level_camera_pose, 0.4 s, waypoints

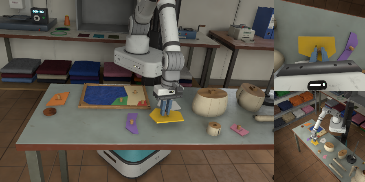R 154 496 803, 0 100 0, -94 0 -34, 13. Base. Camera 1294, 3 45 89, 100 -7 0
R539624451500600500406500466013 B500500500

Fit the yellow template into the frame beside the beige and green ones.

R519621471500600500437500422000
